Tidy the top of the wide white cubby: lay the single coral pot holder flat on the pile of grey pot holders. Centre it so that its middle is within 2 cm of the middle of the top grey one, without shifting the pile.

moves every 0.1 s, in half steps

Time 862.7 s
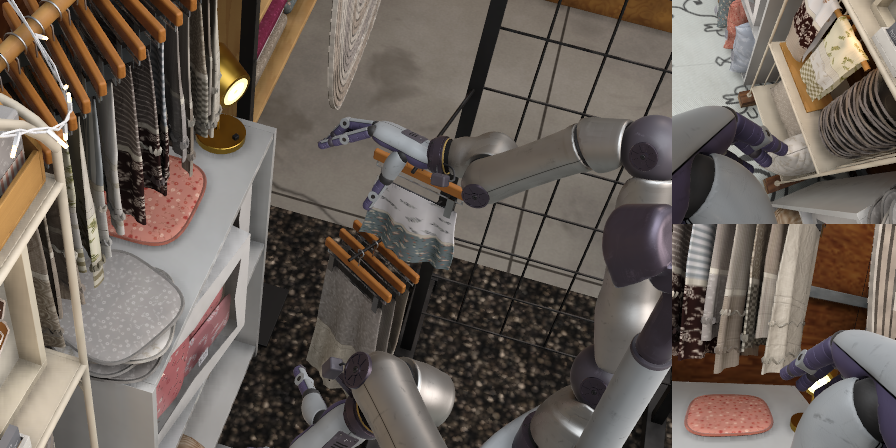C549 R538830569435576493440454565106t516488636i528615637m506616638r482616634 L512822444457557570540442571105t517512636i528385637m505384638r482384634

hold
Rt508504502i500504499m500501500
Rt541529501i502517492m500512499r500505499
Rt563562486i503527485m500527494r498516494
Rt555590463i504537472m500542482r497530486
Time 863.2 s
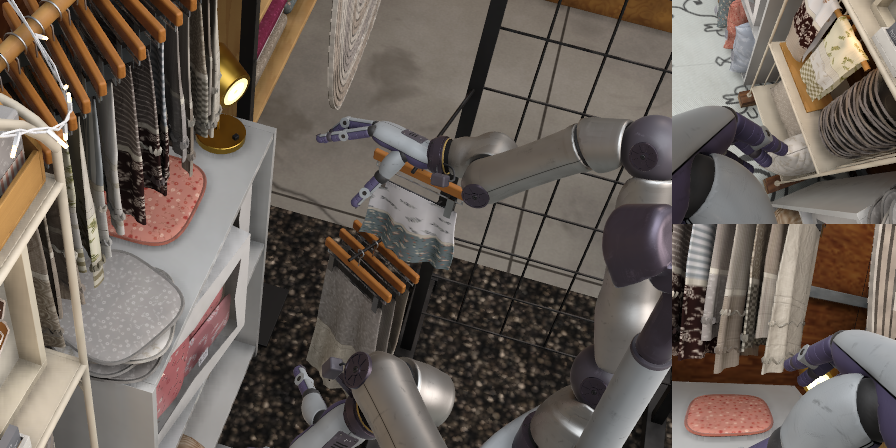C549 R538830569435576493440454565105t542502638i529625633m506623638r482619633 L512822444457557570540442571105t517512636i528385637m505384638r482384634

Rt512596448i503526478m500540477r497530483
Rt485568460m500523484r497528479
Rt478535479i501506493m500510491r499512489
Rt487510495i500500499m500501498
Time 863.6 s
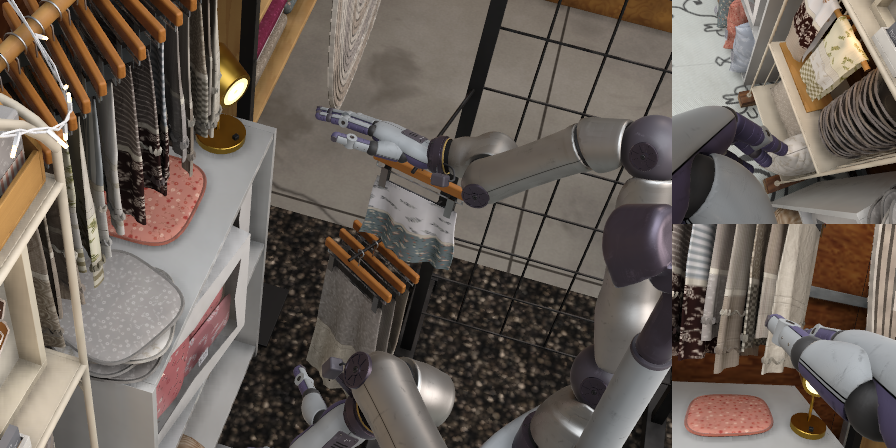C549 R538830569435576493440454565036t570609584i533657608m505666616r478657611 L512822444457557570540442571105t517512636i528385637m505384638r482384634

Rt496502499i498484512m500494505r501495504
Rt502497502i496461520m500468518r502480514
Rt505495504i495451515m500449518r504459517
Rt505495504i496462507m500450511r505451512
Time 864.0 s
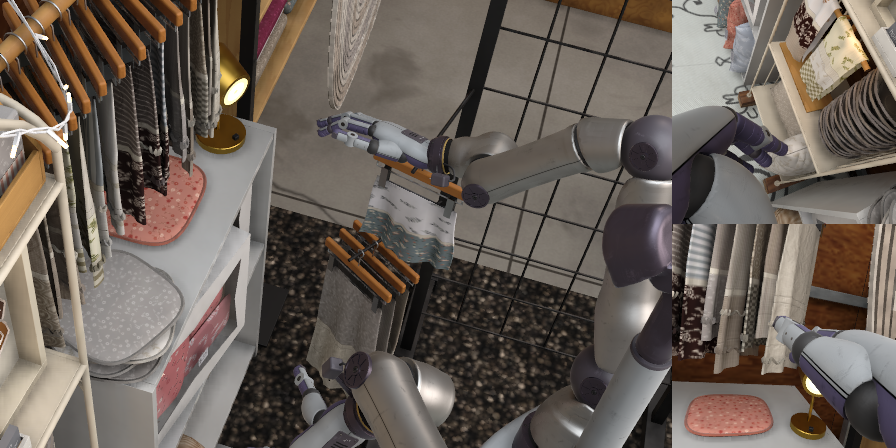C549 R538830569435576493440454565004t568609585i529622626m505637632r480636624 L512822444457557570540442571105t517512636i528385637m506384638r482384634

Ri498480501m500469502r504460503
Ri499489499m500485499
Rt501499500m500493499
hold
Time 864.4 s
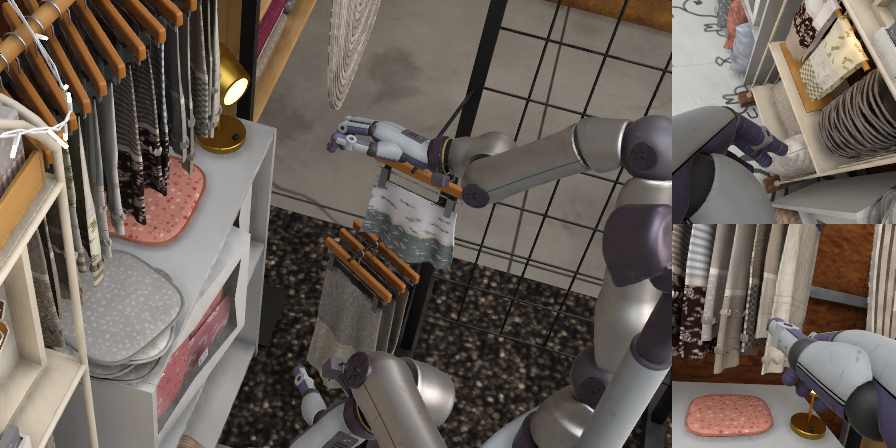C549 R538830569435576493440454565000t571606588i527599626m506605634r484597627 L512822444457557570540442571105t517512636i528385637m506384638r482384634

R494508501502500500500
R482518504504498500500
R464536505508496497500
R450554506514494497500
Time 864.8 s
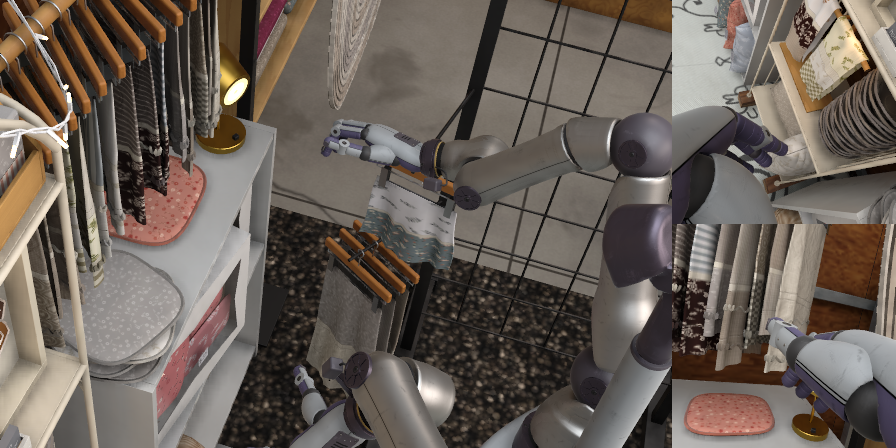C549 R534834570436576495439452563000t571605588i527598626m506603633r484596627 L512822444457557570540442571105t517512636i528385637m506384638r482384634

R439568510518492496500
R431574510518490496500
R429576510518490496500
R429576510520490496500
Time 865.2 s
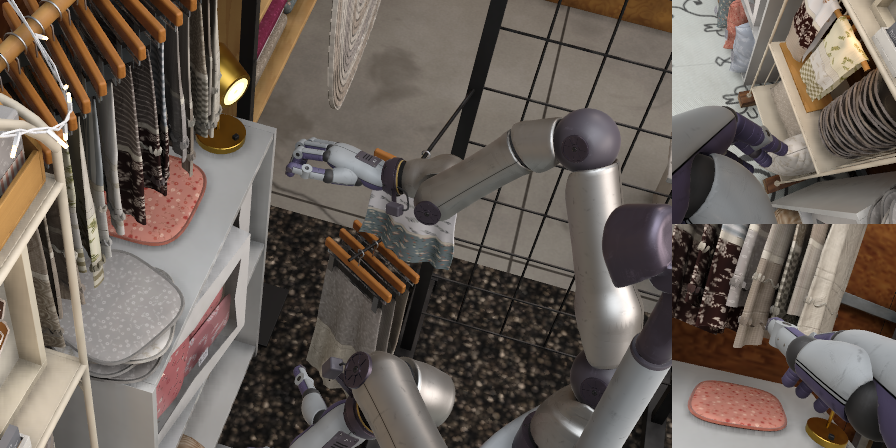C549 R519850572438578501433447552000t571605588i527598626m506603633r484596627 L512822444457557570540442571105t517512636i528385637m505384638r482384634

R429578510520492496500
R431574510520492496500
R427572513520492496500
R423568515518492496500
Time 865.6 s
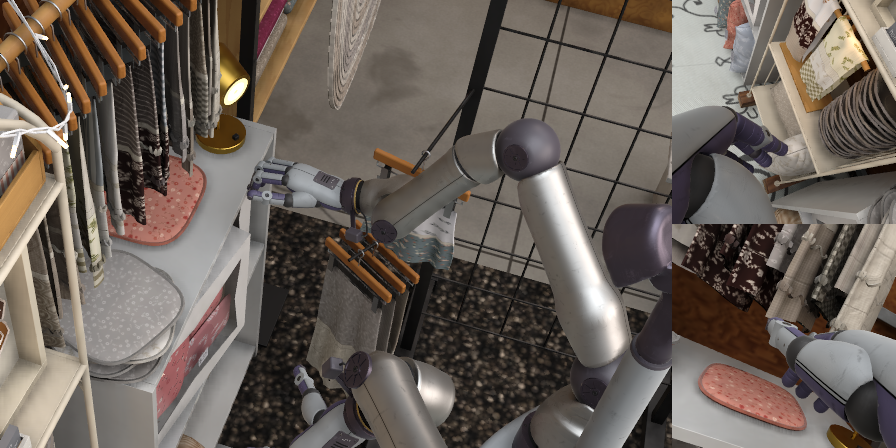C549 R504866575440580508428442539000t571605588i527598626m505603633r484596627 L512822444457557570540442571105t517512636i528385637m506384638r482384634

R417564520516492497500
R416554522514494499500
R410542526512494499500
R404532531512494499500
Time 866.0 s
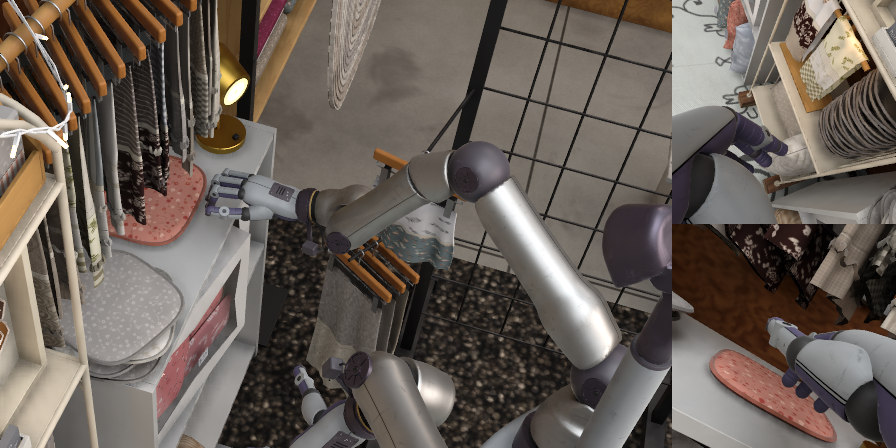C549 R485879580441580513425440529000t571605588i527598626m505603633r484596627 L512822444457557570540442571105t517512636i528385637m505384638r482384634

R409522532510496499500
R414518530508498499500
R432512526506498499500
R455506518
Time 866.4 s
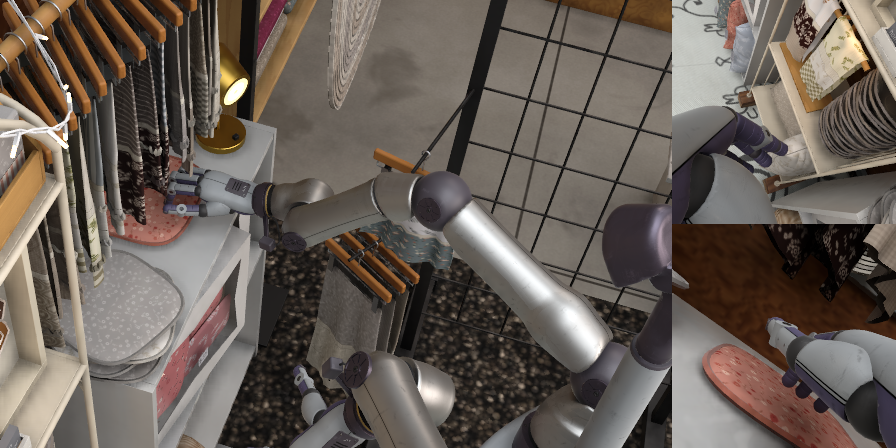C549 R468883585442580516423440523000t571605588i527598626m505603633r484596627 L512822444457557570540442571105t517512636i528385637m506384638r482384634

R475500510502500502500
hold
hold
hold
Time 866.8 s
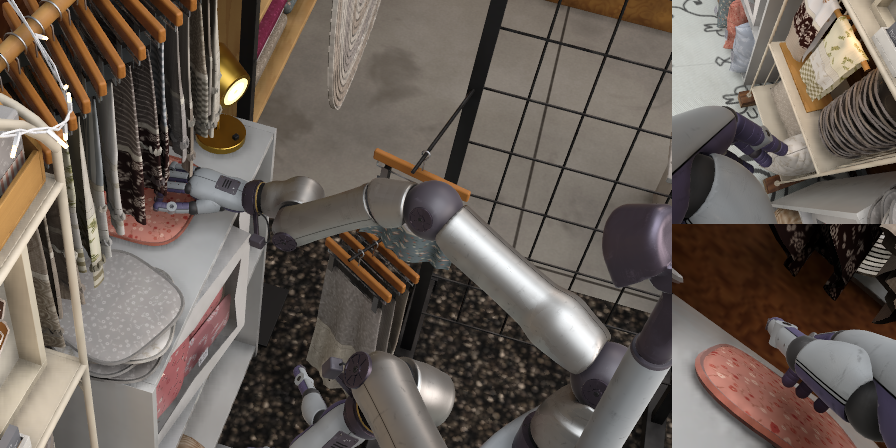C549 R464883587442579517424439522000t571605588i527598626m505603633r484596627 L512822444457557570540442571105t517512636i528385637m506384638r482384634

hold
R500504500
R500508500
R500512500
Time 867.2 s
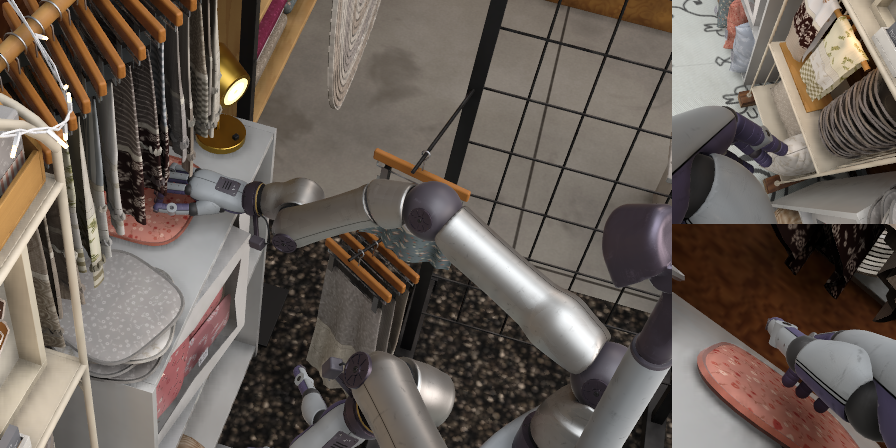C549 R464884587442579517424439522000t571605588i527598626m506603633r484596627 L512822444457557570540442571105t517512636i528385637m506384638r482384634

R500512502
R500512502
R500510500
R500510500
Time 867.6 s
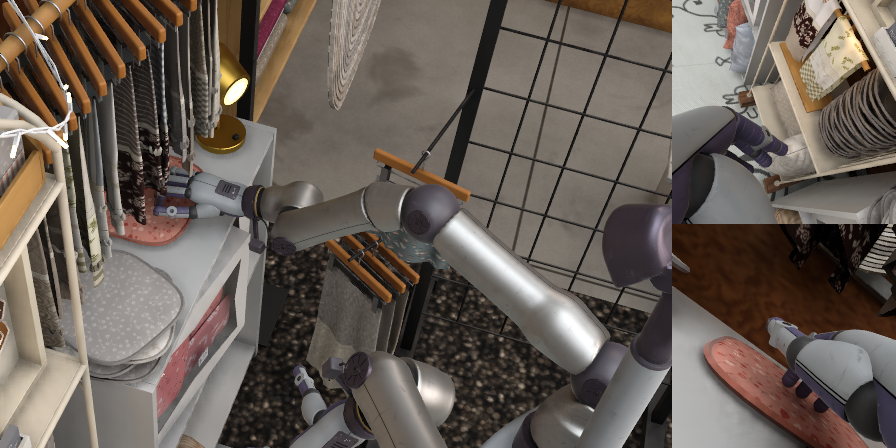C549 R464887587442579517424439522000t571605588i527598626m505603633r484596627 L512822444457557570540442571105t517512636i528385637m506384638r482384634

R500512500
R500514500
R500516500m500499500
R500498500
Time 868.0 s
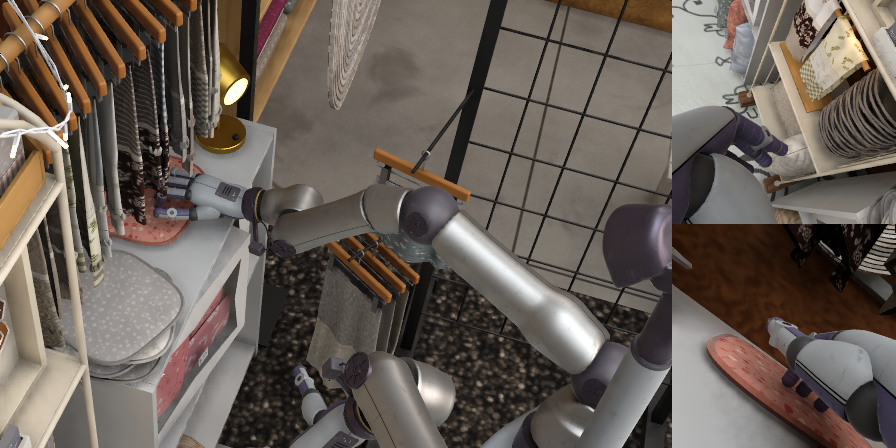C549 R464888587441579517424438522000t571605588i527598626m505604633r484597627 L512822444457557570540442571105t517512636i528385637m505384638r482384634

hold
Rm500498501
Rm500499500
hold
Rm500499500
R506504497
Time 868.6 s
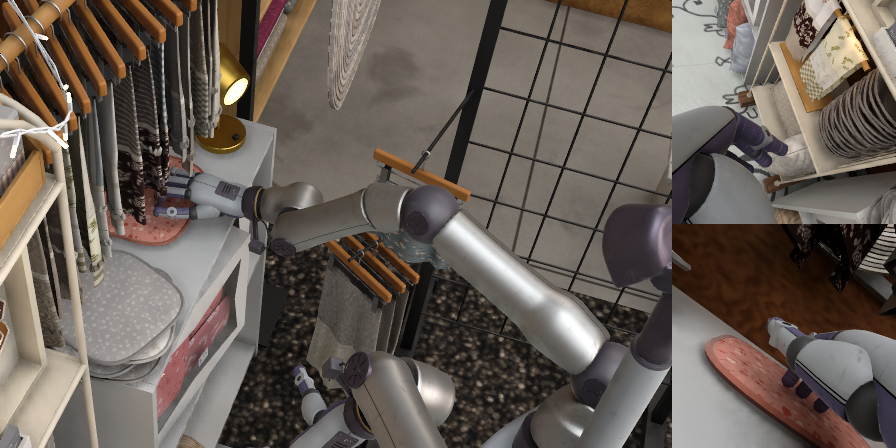C549 R464887587441579517424439522000t571605588i527598626m506603633r484596627 L512822444457557570540442571105t517512636i528385637m506384638r482384634

R517506492
R533508487
R551508481m500497500
R566508476
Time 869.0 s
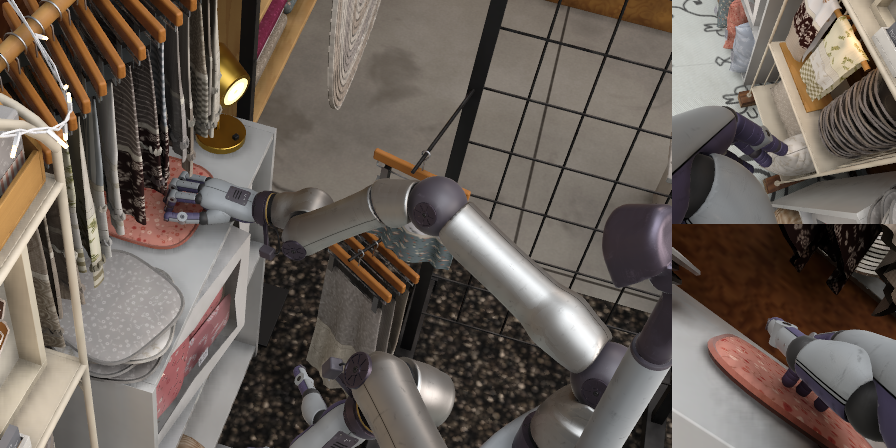C549 R468888585441579517424439522000t571605588i527598626m505605633r484598627 L512822444457557570540442571105t517512636i528385637m505384638r482384634

R574506473m500495500
R574508473r500497500
R570508474m500494500
R556508479
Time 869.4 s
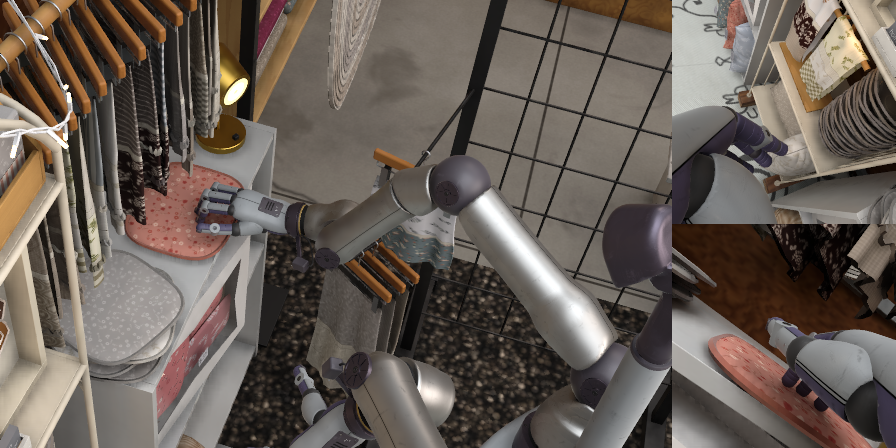C549 R485888580441579518425438522000t571605588i527598626m506605633r484598627 L512822444457557570540442571105t517512636i528385637m505384638r482384634

R543510484m500493500r500496500
R525510490
Rm500492500
hold
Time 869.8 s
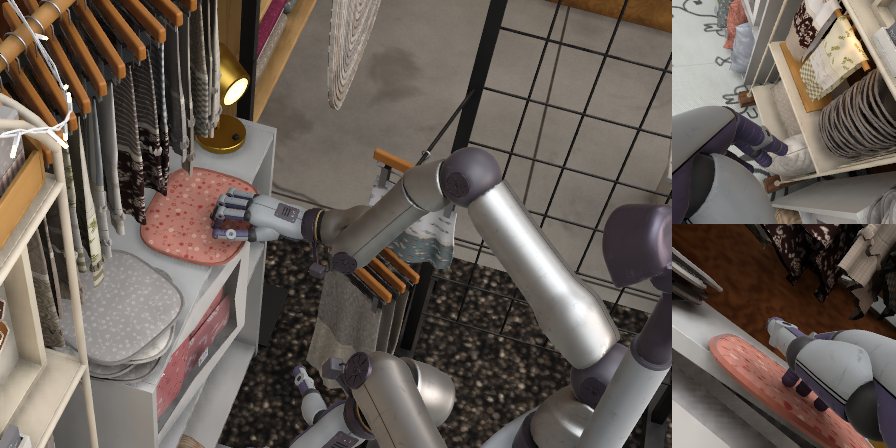C549 R491888577441578518425438521000t571605588i527598626m505605633r484598627 L512822444457557570540442571105t517512636i528385637m506384638r482384634

Rm500491500r500495499
hold
R502502498m500490500
R500490500r500495500
R502482500500500500500
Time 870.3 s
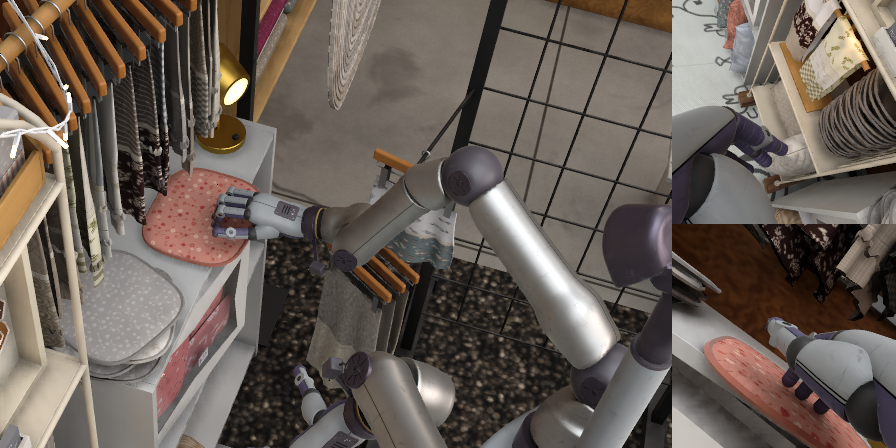C549 R491886577441579517424439522000t571605588i527598626m506599633r484593627 L512822444457557570540442571105t517512636i528385637m506384638r482384634

R512486501501500508500m500494499r500500501
R524490500503500516500m500502500r500503500
R536492499506502522500m500506500
R544492498508502527500m500507500
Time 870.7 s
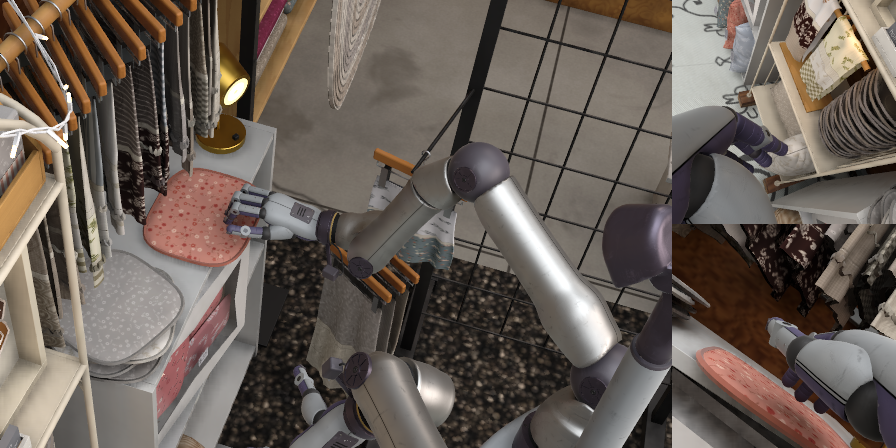C549 R495884577434572520431431520000t571605588i527598626m506598633r484595627 L512822444457557570540442571105t517512636i528385637m505384638r482384634

R546494500509500529500r500501500
R540494500506498526500m500502500
R530496499504500520500
R518498498503500512500
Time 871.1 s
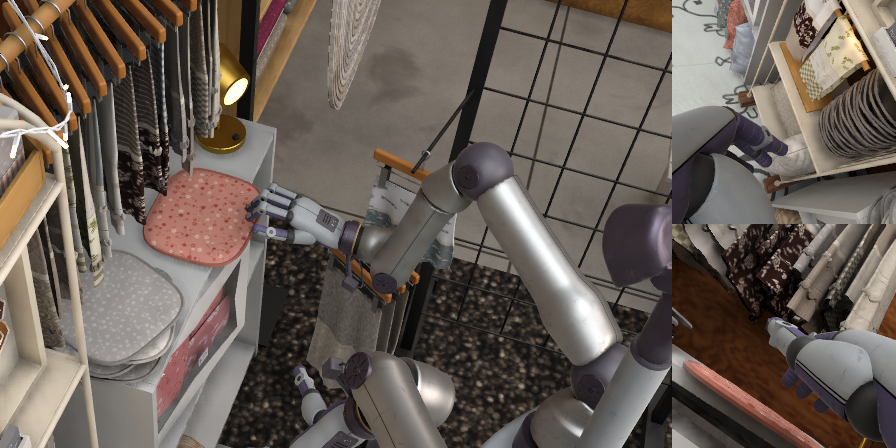C549 R504882577421557523446418517000t571605588i527598626m506603633r484596627 L512822444457557570540442571105t517512636i528385637m506384638r482384634

R508500499
R502500502500500502500
hold
R500500500
Rt501498501i500501501
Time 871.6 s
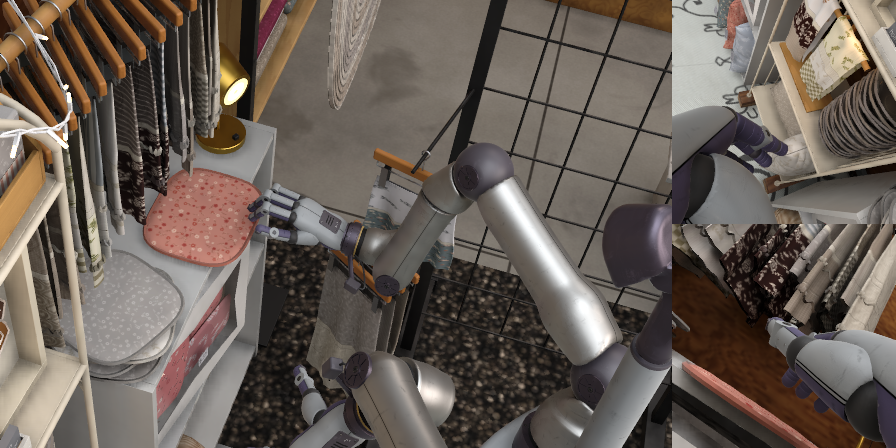C549 R504882577420556523447417516000t571605588i527598626m505603633r484596627 L512822444457557570540442571105t517512636i528385637m505384638r482384634

Rt512479514i500505506m500502501r500496500
Rt508445535i501511511m500506503r502477497
Rt480415546i501514510m500510504r504454487
Rt442406535i501509506m500510504r504445469
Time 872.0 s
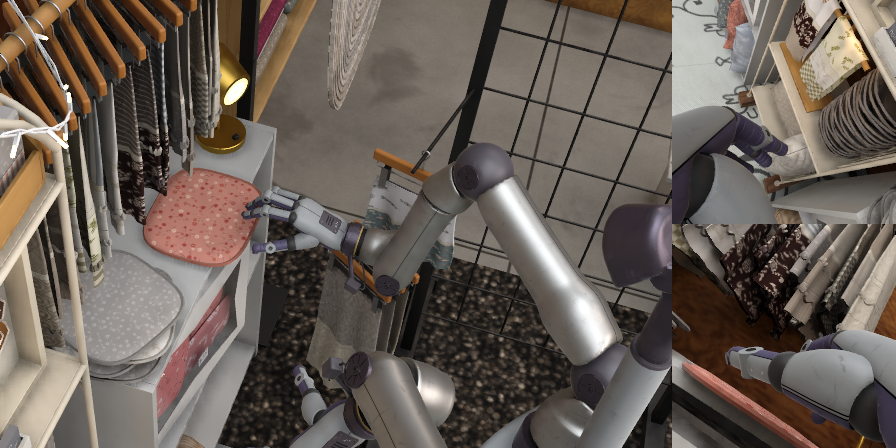C549 R504882577420556523447417516036t579556621i528609637m506609636r486573624 L512822444457557570540442571105t517512636i528385637m505384638r482384634

Rt444438517i500502502m500507502
Rt460464500i500502499r501482479
Rt484485497r500495490
Rt492492497r500496492
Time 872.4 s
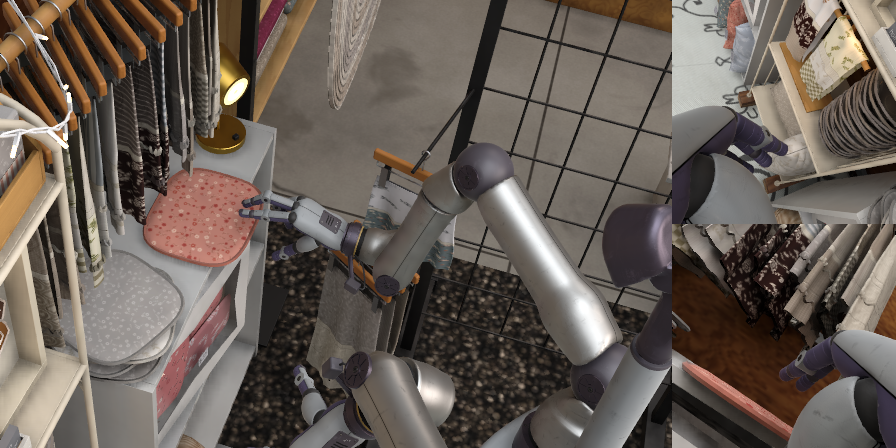C549 R504882577420556523447417516106t520491637i528614638m505615638r489534594 L512822444457557570540442571105t517512636i528385637m505384638r482384634

R498500500500500502500t496506500i499495500m500495500r500497494
R494500503503500506500t498513501i499489501m500489500
R488502503505500512500i499487500m500488500
R484506503506500518500i499489500m500488500
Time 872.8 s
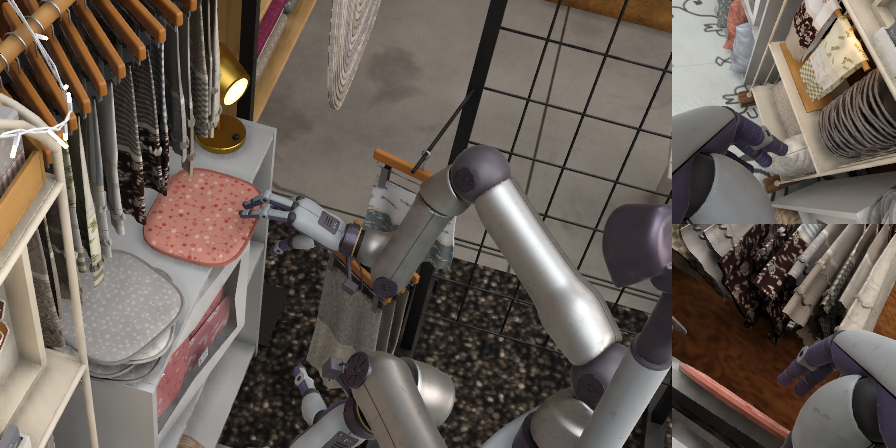C549 R503882578418551524451414515090t517498637i527604638m506606638r489531588 L512822444457557570540442571105t517512636i528385637m505384638r482384634

R482506506506500522500i499489500m500488500
R480504506506500522500i499488500m500488500
R478504506508500521500t500502498i499489500m500488500
R480504506508500521500t500508499i499489500m500488500
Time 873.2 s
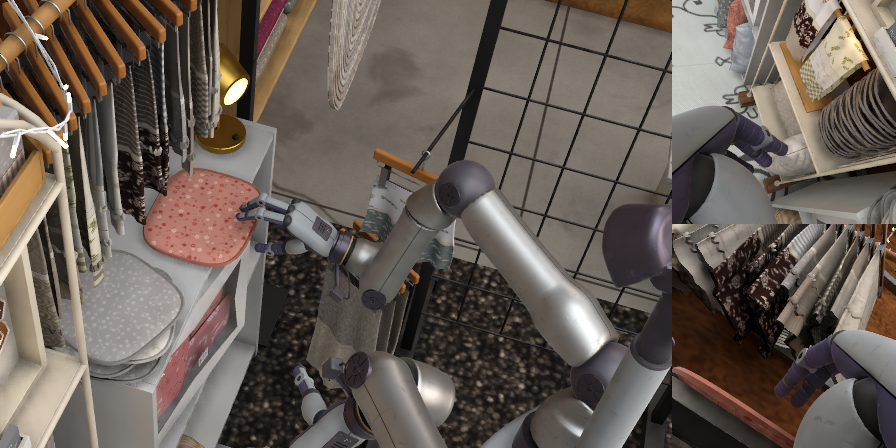C549 R499882579412539526463408511074t517502637i526592638m505593638r489531588 L512822444457557570540442571105t517512636i528385637m505384638r482384634

R484506503506500518500t500511500i499488500m500488500
R488504501503500514500t500511500i499488500m500488500
R492502503503500510500t500512500i499487500m500488500
R494500503503500506500t500511500i499487500m500488500
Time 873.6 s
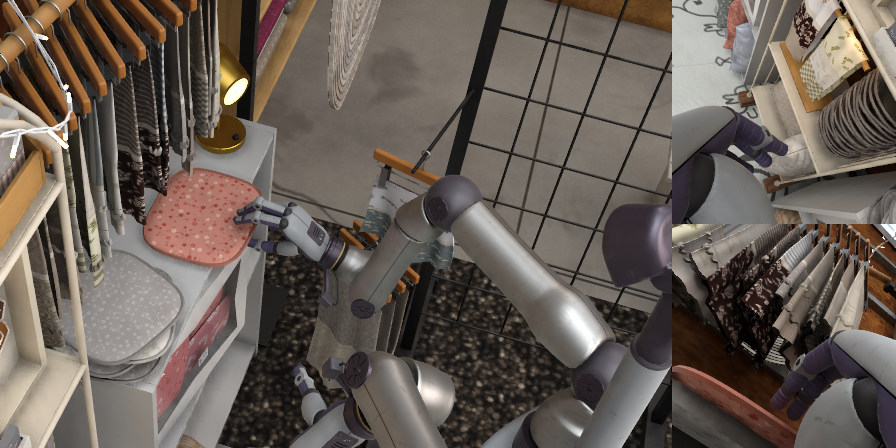C549 R496882580407526527475404507044t517515637i525575638m506576638r489531588 L512822444457557570540442571105t517512636i528385637m505384638r482384634

R496502500502500504500t500511500i499488500m500487500
R498500500t500511500i499493500m500494500
Rt500512500i500496500m500494500
Rt500512500
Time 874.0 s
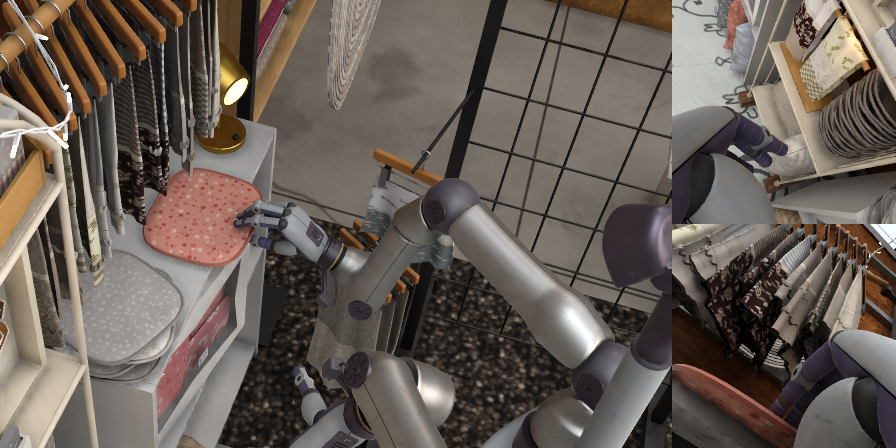C549 R495882580407524527477403506019t517529637i524565638m506565638r489531588 L512822444457557570540442571105t517512636i528385637m506384638r482384634

Rt500507500i500497500m500499500
Rt500502498i500495498m500497498r500499498
Rt501507496i499492496m500494496r500498495
Rt501511495i499491496m500492496
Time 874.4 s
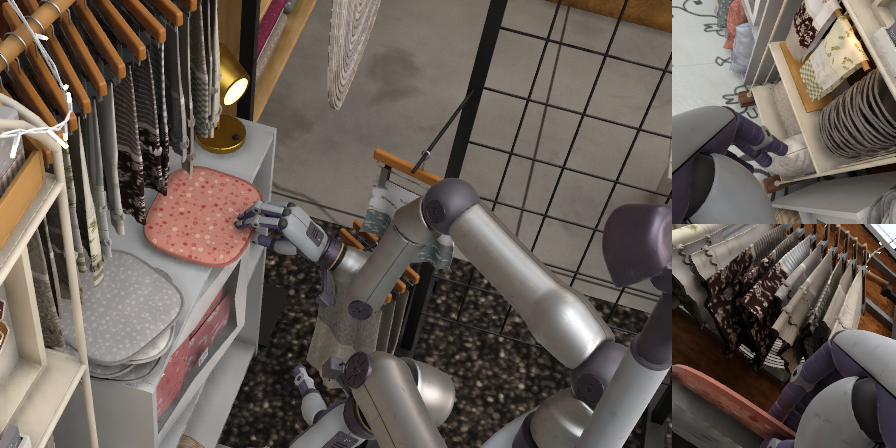C549 R495882580407524527477403506011t517535636i523562638m506563637r489530587 L512822444457557570540442571105t517512636i528385637m506384638r482384634

R500494500t501517494i499490496m500492496r500499495
R498482498r500499495
R498460496t502517494i499488496m500491496r500499495
R495436494r500499495
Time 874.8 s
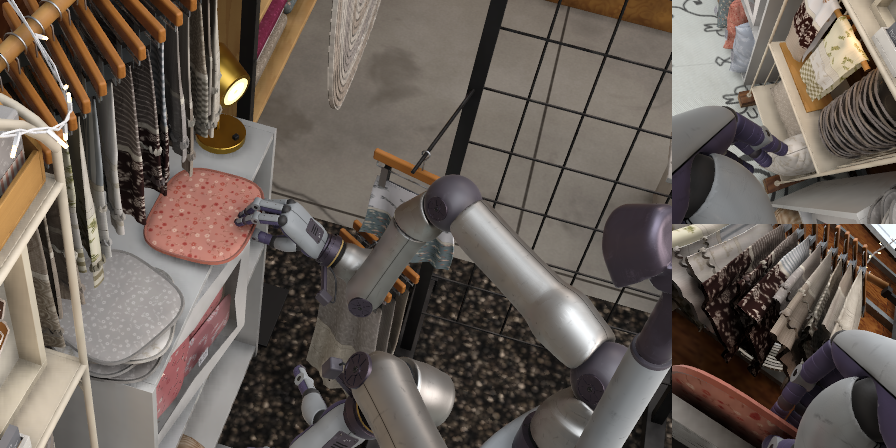C549 R495880580407525527476403506007t517537635i523561637m506561636r489529581 L512822444457557570540442571105t517512636i528385637m506384638r482384634

R495418488500498500500i499487496m500490496r500499495
R490408481t501517495r500499495
R483416467500498500500t501516495i499486495r500500495
R473432446500496500500
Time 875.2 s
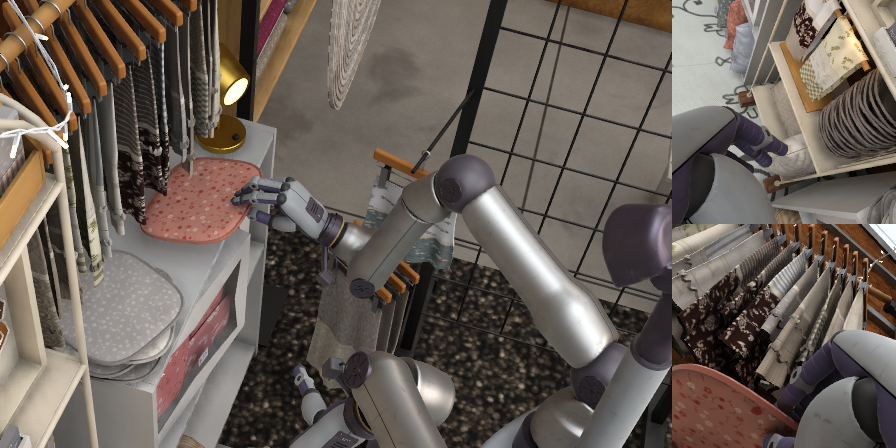C549 R493860575407524526476403506005t518539635i523561638m505560637r489527574 L512822444457557570540442571105t517512636i528385637m505384638r482384634

R465456429500496500500m500490495r500500497
R462480415500496502500
R460496409500496502500
R458504409500496500500
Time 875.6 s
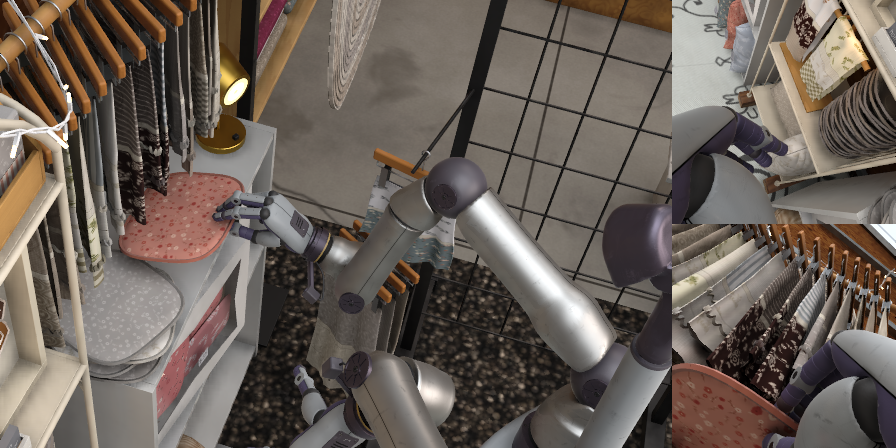C549 R485854557406524523476403506005t518539635i523561638m505560637r489527571 L512822444457557570540442571105t517512636i528385637m506384638r482384634

R458504411500496500500
R454506412
R450504416500496500500
R446504416500496500500
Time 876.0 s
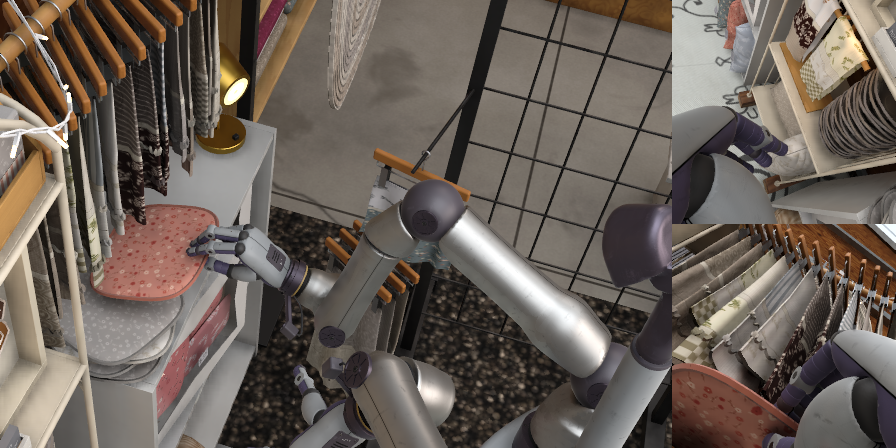C549 R475855538405524520476403505005t518539635i523561638m505560637r489527571 L512822444457557570540442571105t517512636i528385637m505384638r482384634

R443504423
R444504433500498500500
R453504446
R469504465
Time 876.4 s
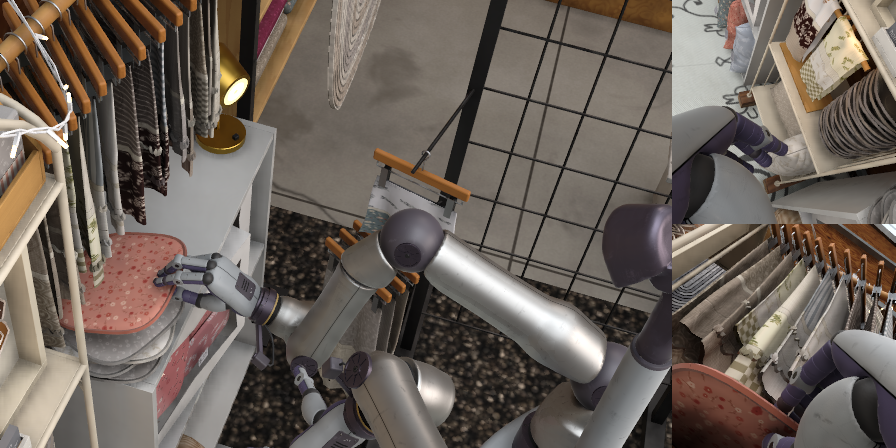C549 R464856523405524519476403505005t518539635i523561638m506560637r489527571 L512822444457557570540442571105t517512636i528385637m506384638r482384634

R482502480t500515495i499486494
R493500491
R498498498
hold
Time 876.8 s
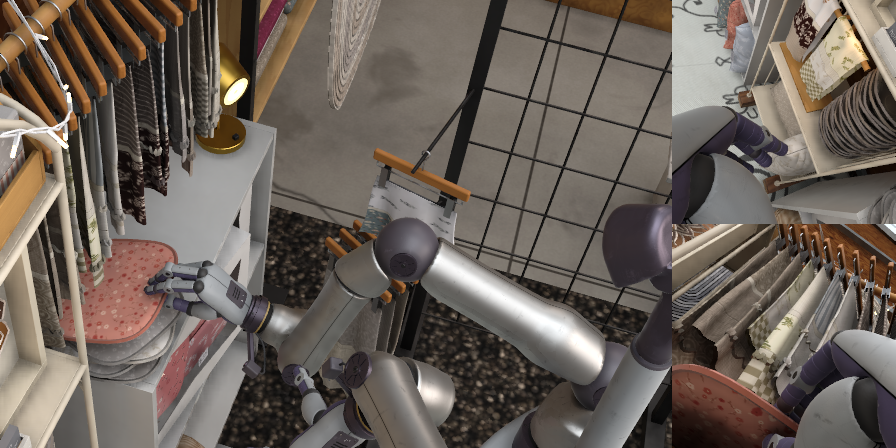C549 R461857520405525519476403505005t517538635i523560638m505560637r489527571 L512822444457557570540442571105t517512636i528385637m506384638r482384634

hold
R496502496500498496500t500514496
R493508493497498488500t500510497i499491496m500493496
R497516494497498484500t500503499i500497499m500498499
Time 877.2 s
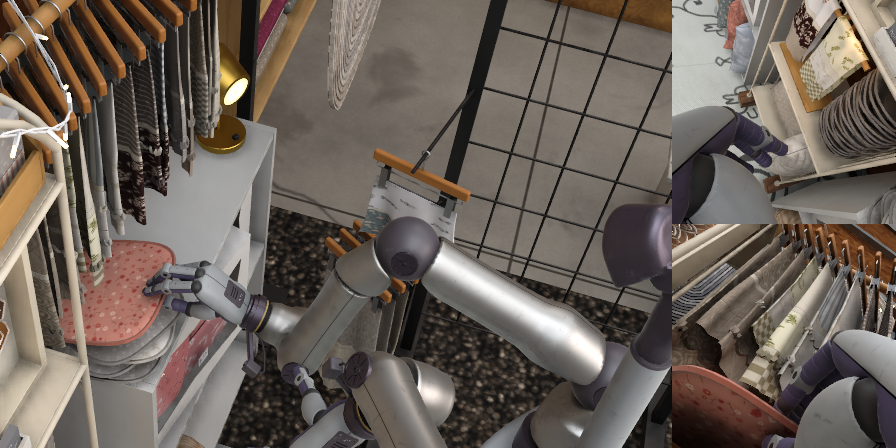C549 R461857520406528518472404506006t517537635i523560638m506560637r489527571 L512822444457557570540442571105t517512636i528385637m505384638r482384634

R504522498496500482500t500500499i500501500m500501500
R504524500497500484500t500500499i500502500m500502500
R504518498497500486500t500501500i500501500m500501500
R502506500496500482500t500501500i500501500m500501500
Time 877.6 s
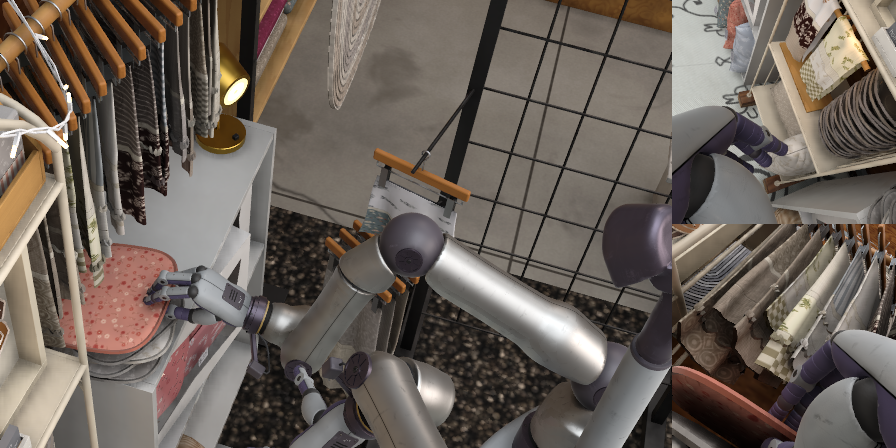C549 R461863519410539517461408508011t517535635i523562638m505562637r489527571 L512822444457557570540442571105t517512636i528385637m505384638r482384634

R496494500496500478500t500498500i500504500m500504500
R492490503495500472500t500490500i501515500m500515500r500501507
R492488501495500466500t500495501i501509500m500509500r500501510
R494488501493500465500t500491501i501509500m500508500r500501510
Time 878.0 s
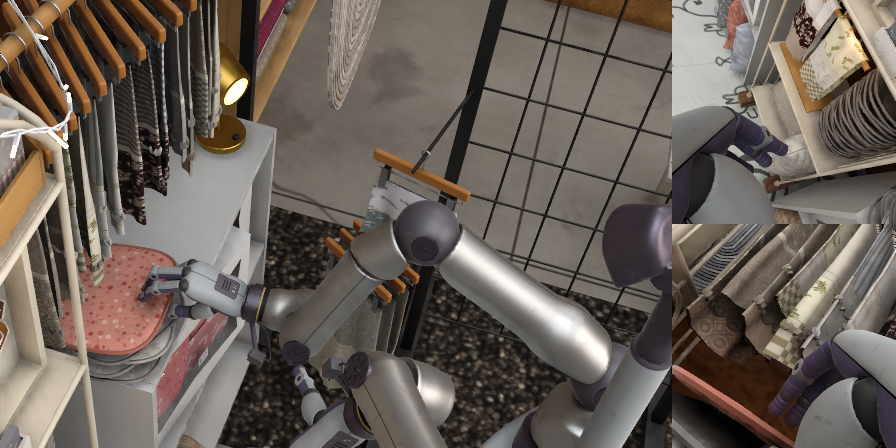C549 R460862520419557515444418510028t517528636i524573638m506573638r489528577 L512822444457557570540442571105t517512636i528385637m506384638r482384634

R496492500493500465500t500491501i501507500m500507500r500502509
R502496500493500468500r500502507
R510500497493500472500r500502505
R514502497496500480500r500501503
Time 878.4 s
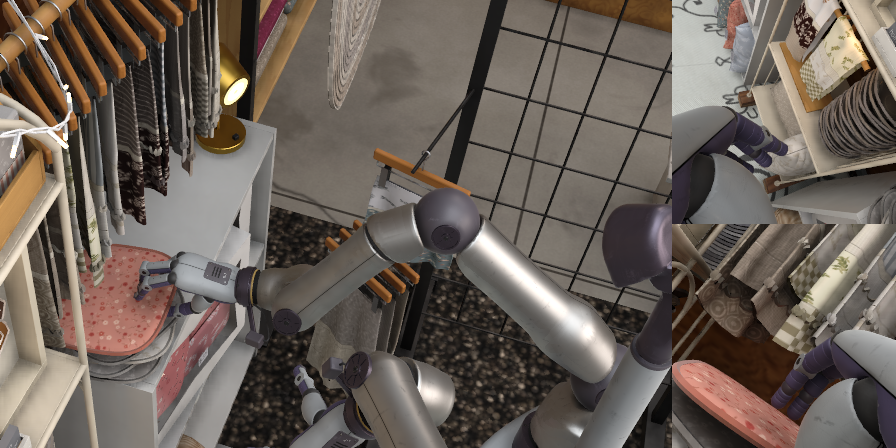C549 R461862519435575512426434514043t517520637i525580638m505579638r489530586 L512822444457557570540442571105t517512636i528385637m506384638r482384634

R518500494499500488500
R520500494499500494500r500500501
R522500496t500501500
R520500496t500502500
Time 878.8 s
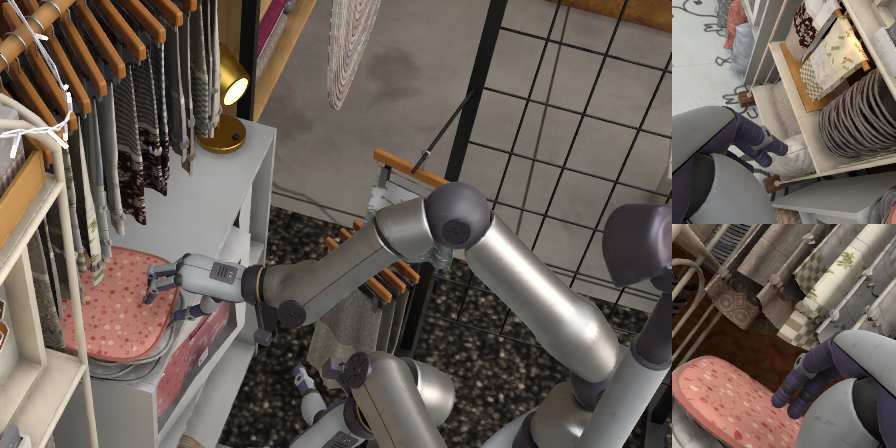C549 R466862518439579511423438515044t517519637i525580638m506580638r489531588 L512822444457557570540442571105t517512636i528385637m506384638r482384634

R516500497t500503500
R508500497t500503500
hold
hold
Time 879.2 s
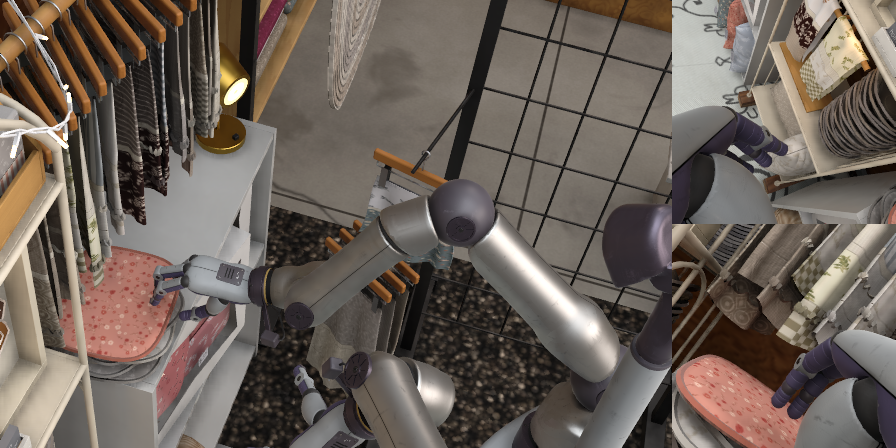C549 R468862518439579511423438515041t517522637i525580638m506580638r489530588 L512822444457557570540442571105t517512636i528385637m506384638r482384634

R510494499
R524488496
R539480490
R553478487t500498500i500503500m500503500
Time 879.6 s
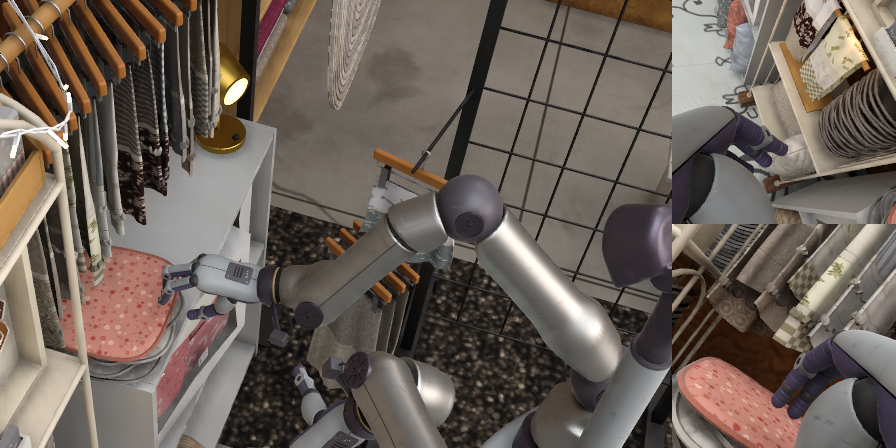C549 R473859517439579511423438515041t517523637i525580638m506580638r489530588 L512822444457557570540442571105t517512636i528385637m505384638r482384634

R559478487t500492500i501509500m500509500
R555482489t500487500i501513500m500514500
R543486490t500483500i502516500m500517500
R528492493t500482500i502517500m500517500
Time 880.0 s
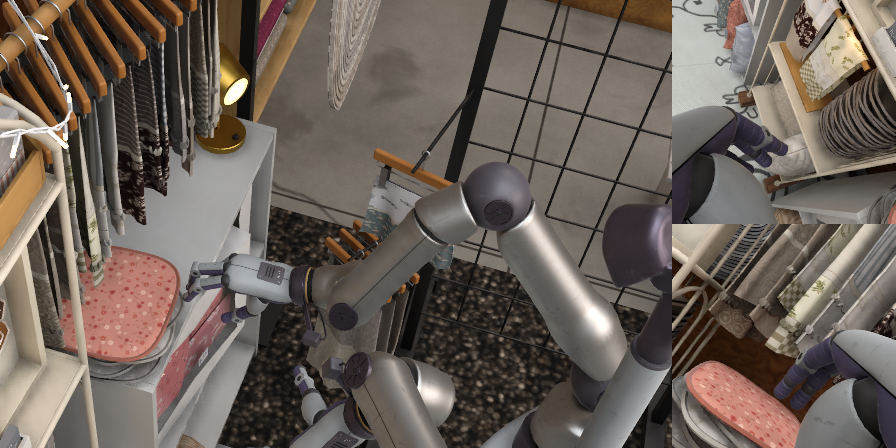C549 R484855514439578511423438515066t517511637i526593638m505594638r489530588 L512822444457557570540442571105t517512636i528385637m505384638r482384634

R512498497t500482500i502517500m500517500
Rt500483499i501513500m500517500
hold
Ri501506499
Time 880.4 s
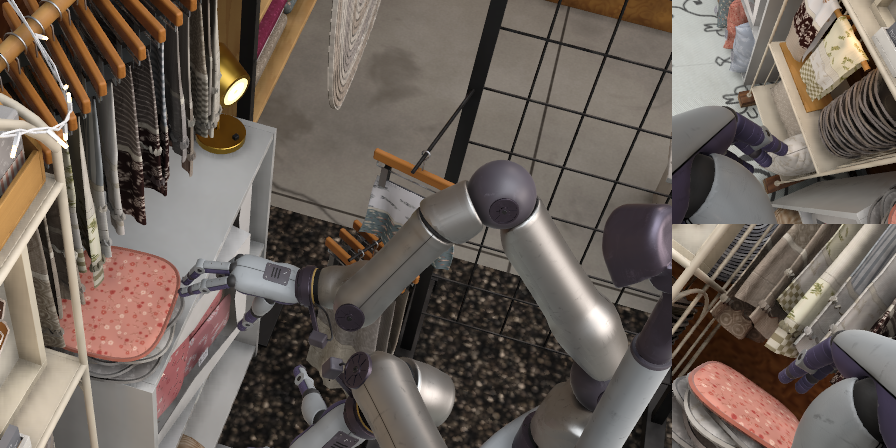C549 R486855514439578511423438515106t517489636i528611638m506614638r489530588 L512822444457557570540442571105t517512636i528385637m505384638r482384634

hold
hold
hold
hold
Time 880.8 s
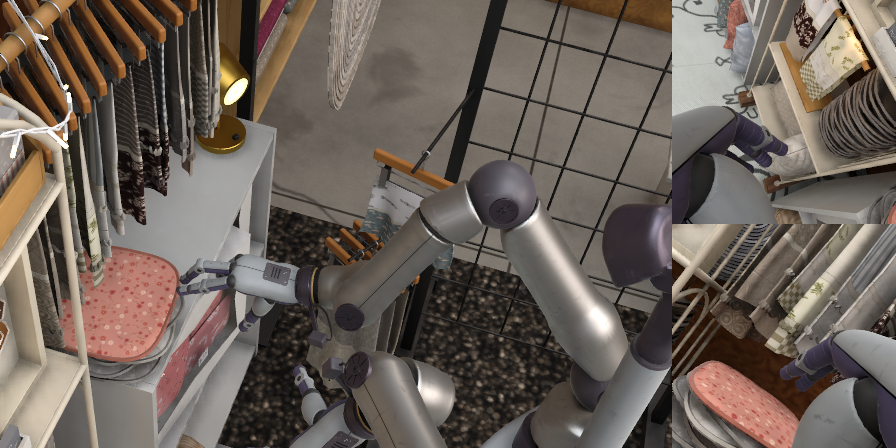C549 R486855514439579511423438515106t517488636i528615637m505616638r489530588 L512822444457557570540442571105t517512636i528385637m506384638r482384634

hold
hold
hold
hold
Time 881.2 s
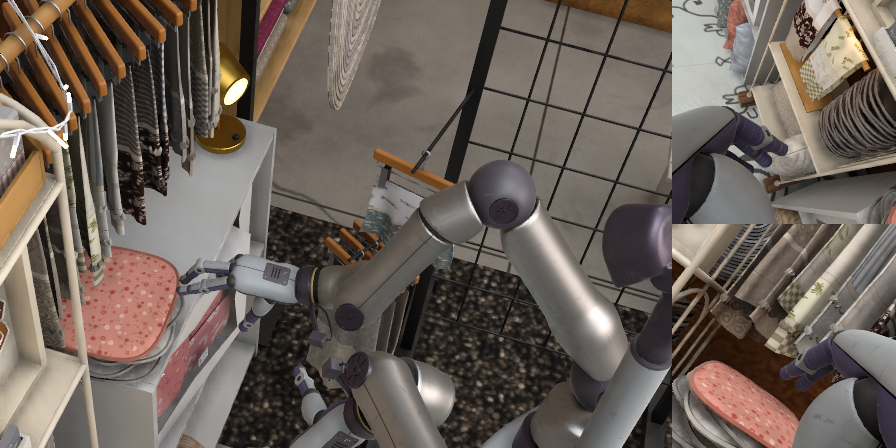C549 R486855514439579511423438515106t517488636i528615637m505616638r489530588 L512822444457557570540442571105t517512636i528385637m505384638r482384634

done
